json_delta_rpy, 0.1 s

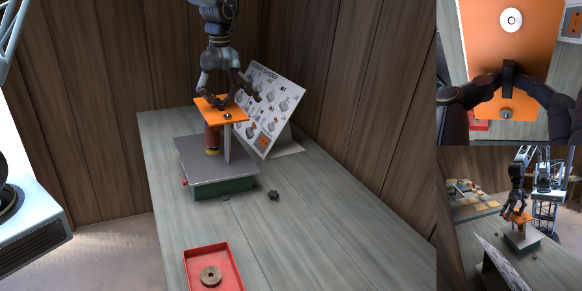R 723 -12 277, 1 0 -100, 87 -50 1, 11, tips 0 -20 173, 30 115 166, 0 14 173, -30 117 163. Camera 56 -635 663, 62 59 -52, 68 -73 -1

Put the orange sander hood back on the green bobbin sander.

{"arm": {"position": {"x": 0.0, "y": 0.1, "z": 0.0}, "grip": 0.24, "thumb": {"thumb_x": 0.0, "thumb_y": -1.5, "thumb_z": 0.5}, "middle": {"middle_x": 0.0, "middle_y": 2.8, "middle_z": 0.7}}}
